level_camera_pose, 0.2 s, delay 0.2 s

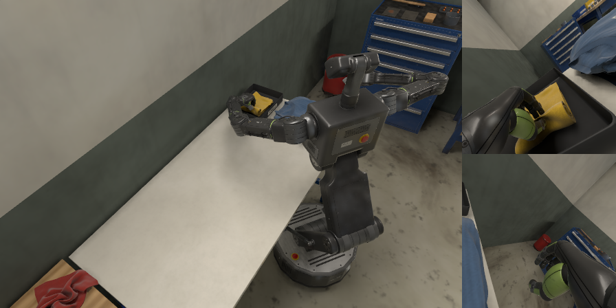R 612 1093 1498, -1 98 21, -3 -21 98, 31, tips 15 24 124, 21 70 125, 4 70 125, -13 71 122, -28 73 109. L 61 1238 1570, 22 92 31, -53 39 -76, 6, tips 15 -38 123, 21 -59 125, 4 -58 124, -13 -55 121, -28 -57 110. Base. Camera 1294, -4 73 69, 100 6 0
R653773625499598521497479598031t500500500i500500500m500500500r500500500l500500500 L515810643522592531447539424006t500500500i500500500m500500500r500500500l500500500 B500500500

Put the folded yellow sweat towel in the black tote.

Rt500501500 L515812643520594528446534423000t502487496i500508497m500504499l500501500
